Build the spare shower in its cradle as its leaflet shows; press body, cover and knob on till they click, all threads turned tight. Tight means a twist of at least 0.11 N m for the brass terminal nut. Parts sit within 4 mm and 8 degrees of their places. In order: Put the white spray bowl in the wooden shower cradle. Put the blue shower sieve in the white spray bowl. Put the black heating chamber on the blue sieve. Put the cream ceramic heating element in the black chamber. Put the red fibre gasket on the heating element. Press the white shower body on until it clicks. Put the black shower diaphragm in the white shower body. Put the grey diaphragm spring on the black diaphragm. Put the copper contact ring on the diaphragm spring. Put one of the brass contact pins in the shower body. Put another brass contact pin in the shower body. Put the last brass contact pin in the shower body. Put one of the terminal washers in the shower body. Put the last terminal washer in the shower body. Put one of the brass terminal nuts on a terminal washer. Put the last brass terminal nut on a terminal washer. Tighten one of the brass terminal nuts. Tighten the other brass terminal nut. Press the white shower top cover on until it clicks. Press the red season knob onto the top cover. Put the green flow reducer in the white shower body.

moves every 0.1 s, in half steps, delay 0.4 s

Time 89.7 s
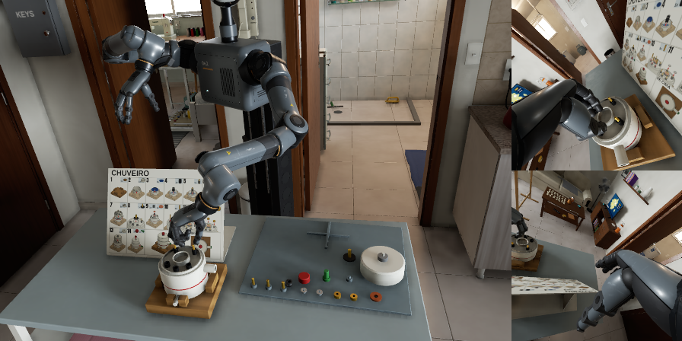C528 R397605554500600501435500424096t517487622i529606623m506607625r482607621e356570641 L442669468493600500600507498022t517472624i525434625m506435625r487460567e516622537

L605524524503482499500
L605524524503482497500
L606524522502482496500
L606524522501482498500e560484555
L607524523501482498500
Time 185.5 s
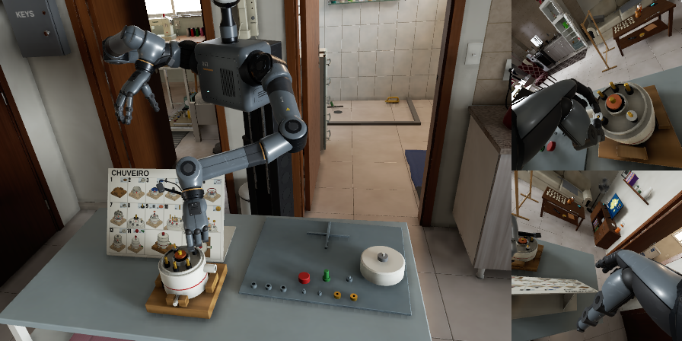C528 R398605554500600501435500424096t517487622i529606623m506607625r482607621e356570641 L442680473496600500474499597004t517470607i525443610m506455565r487458558e518627540

L502494501
L502496501
hold
L500500500
hold
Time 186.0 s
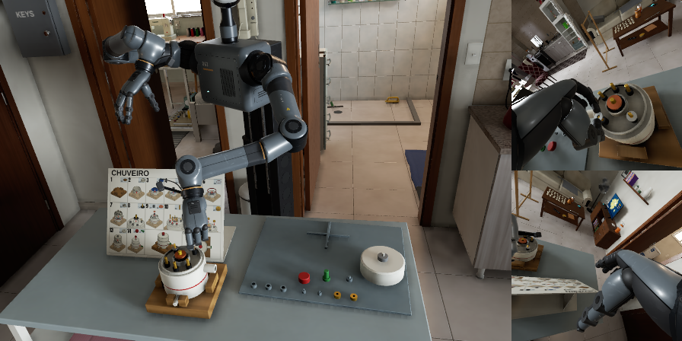C528 R398605554500600501435500424096t517487622i529606623m506607625r482607621e356570641 L441679473496600500474499597004t517470607i525443610m506455565r487458558e518627540

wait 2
L500502500500500504500
L500504500499500508500
L500508500
L500508500
L500510500
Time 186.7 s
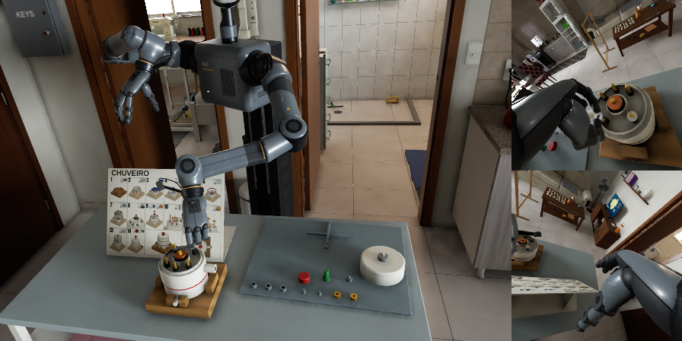C528 R398605554500600501435500424096t517487622i529606623m506607625r482607621e356570641 L441678473495600500474499597004t517470607i525443610m506455565r487458558e518627540

L500512500
L500500500
hold
hold
hold
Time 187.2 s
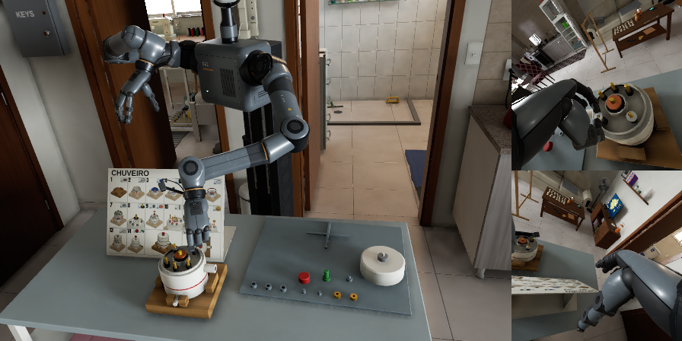C528 R398605554500600501435500424096t517487622i529606623m506607625r482607621e356570641 L442680473492600499474499597004t517470607i525443610m506455565r487458558e519628540

hold
hold
L499494502
L499490502
L500490500
